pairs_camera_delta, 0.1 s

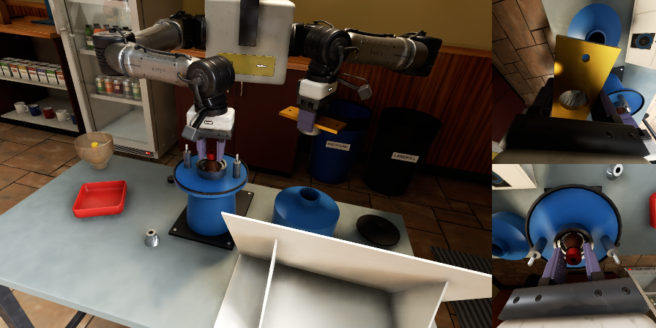R -80 -28 657, -6 84 54, -99 -11 5, 32. L 161 -104 693, -6 84 54, -61 40 -69, 58. Camera 552, 6 -84 -54

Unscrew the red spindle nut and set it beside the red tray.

R: position x=+0 y=+0 z=+0 rotation rx=-1.8 ry=+23.5 rz=+15.1 | L: position x=+0 y=-1 z=-1 grip=-11
